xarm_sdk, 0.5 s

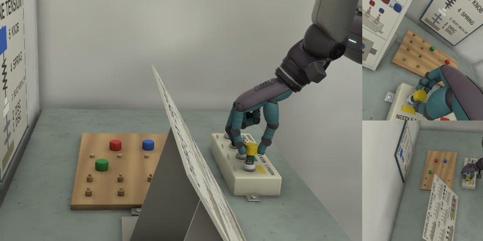R 331 120 76, 0 0 -100, 99 -11 0, 19, tips 16 29 125, 25 63 126, 5 63 125, -10 43 56, -22 41 51. Base. Camera 511 1062 423, -4 -95 -30, -100 3 5
arm.set_servo_cartesian([331.1, 119.9, 75.8, 179.9, 0.1, 83.7])
arm.set_gripper_position(171)
arm.move_thumb(15.8, 28.8, 124.7)
arm.move_index(24.6, 63.1, 125.6)
arm.move_middle(5.4, 63.0, 125.3)
arm.move_ring(-10.5, 42.8, 56.2)
arm.move_little(-21.9, 41.4, 51.2)
base.move(0.0, 0.0, 0.0)

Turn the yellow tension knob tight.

arm.set_servo_cartesian([331.8, 121.0, 75.2, 180.1, -0.1, 147.4])
arm.set_gripper_position(222)
arm.move_thumb(15.4, 26.3, 124.5)
arm.move_index(23.7, 67.0, 125.6)
arm.move_middle(5.4, 66.2, 125.4)
arm.move_ring(-10.5, 42.3, 57.2)
arm.move_little(-21.2, 40.9, 53.2)
base.move(-0.1, 0.1, 0.0)
